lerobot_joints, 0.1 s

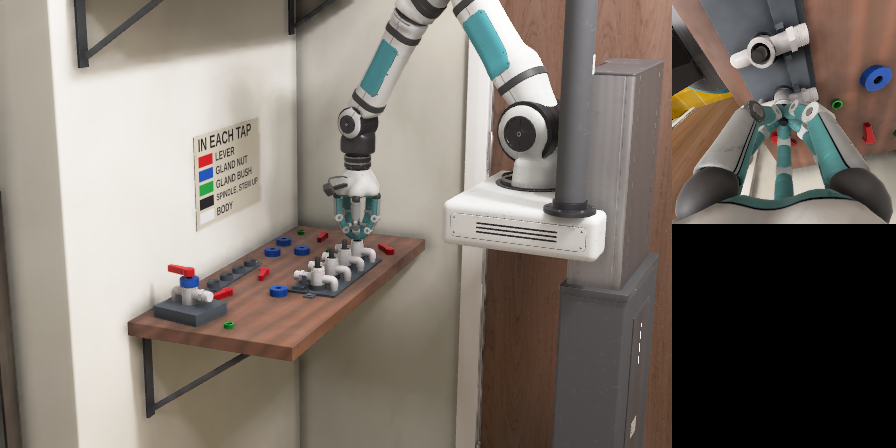R joints 13 27 121 -2 30 55, 494 -106 70, 2 -2 -100, 39 -92 2, 6, tips 0 -10 146, 10 -3 146, 6 9 147, -7 10 146, -11 -4 146. Torso joints 705. Base. Camera -485 1873 666, 45 -86 -25, -89 -46 0
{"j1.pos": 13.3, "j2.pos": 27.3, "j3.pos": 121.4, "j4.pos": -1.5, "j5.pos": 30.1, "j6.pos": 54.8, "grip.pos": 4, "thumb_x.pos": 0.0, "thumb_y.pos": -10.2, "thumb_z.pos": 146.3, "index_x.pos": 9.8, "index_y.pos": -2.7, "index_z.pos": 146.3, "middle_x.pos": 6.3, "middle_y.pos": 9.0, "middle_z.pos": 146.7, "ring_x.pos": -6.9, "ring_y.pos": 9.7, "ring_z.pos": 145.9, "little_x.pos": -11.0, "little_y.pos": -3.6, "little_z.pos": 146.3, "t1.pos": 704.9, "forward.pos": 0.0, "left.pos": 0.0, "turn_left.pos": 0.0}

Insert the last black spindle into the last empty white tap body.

{"j1.pos": 13.3, "j2.pos": 27.7, "j3.pos": 121.3, "j4.pos": -1.6, "j5.pos": 29.7, "j6.pos": 54.8, "grip.pos": 0, "thumb_x.pos": 0.0, "thumb_y.pos": -3.7, "thumb_z.pos": 142.7, "index_x.pos": 0.8, "index_y.pos": -0.1, "index_z.pos": 141.3, "middle_x.pos": -0.1, "middle_y.pos": 0.4, "middle_z.pos": 140.7, "ring_x.pos": -1.4, "ring_y.pos": 2.6, "ring_z.pos": 141.0, "little_x.pos": -2.5, "little_y.pos": 0.3, "little_z.pos": 141.3, "t1.pos": 704.9, "forward.pos": -0.1, "left.pos": 0.1, "turn_left.pos": 0.0}
